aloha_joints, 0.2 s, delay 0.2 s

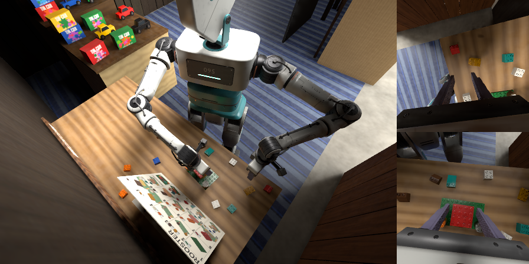R joints 76 4 -90 71 94 -84 -88, 415 58 54, -26 14 -95, 45 89 0, 83. L joints 74 68 -85 120 80 -84 115, 378 299 83, 0 0 -100, 89 -46 0, 51. Torso joints 384. Base. Camera 749 195 938, -50 -22 -84, -34 94 -4
[1.291, 1.196, -1.481, 2.097, 1.396, -1.471, 2.003, 0.40, 1.323, 0.078, -1.566, 1.246, 1.643, -1.459, -1.529, 0.65, 0.384, 0.000, 0.000, 0.000]

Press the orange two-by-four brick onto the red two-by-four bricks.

[1.289, 1.194, -1.482, 2.096, 1.393, -1.470, 2.004, 0.40, 1.382, 0.226, -1.560, 1.491, 1.651, -1.456, -1.336, 0.40, 0.385, 0.000, 0.000, 0.000]
